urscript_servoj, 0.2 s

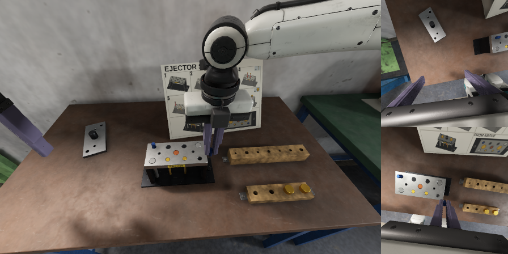R joints 117 21 -107 104 113 -79 73, 401 -56 176, -1 -1 -100, 7 -100 1, 10. L joints 122 78 -96 116 -72 110 -139, 346 373 250, 0 0 -100, 0 -100 0, 128. Torso joints 355. Base. Camera 152 0 507, 71 0 -71, 0 -100 0
servoj([2.0399, 0.3728, -1.8670, 1.8192, 1.9764, -1.3791, 1.2709]) # right
rq_move(234) # right
servoj([2.1292, 1.3679, -1.6737, 2.0292, -1.2629, 1.9155, -2.4316]) # left
rq_move(0) # left
set_torso([0.355])
set_base([0.000, 0.000, 0.0000])

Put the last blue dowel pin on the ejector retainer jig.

servoj([2.0115, 0.3011, -1.8663, 1.7608, 1.9632, -1.3562, 1.2858]) # right
rq_move(255) # right
servoj([2.1288, 1.3685, -1.6737, 2.0292, -1.2622, 1.9146, -2.4318]) # left
set_base([0.000, 0.000, 0.0005])
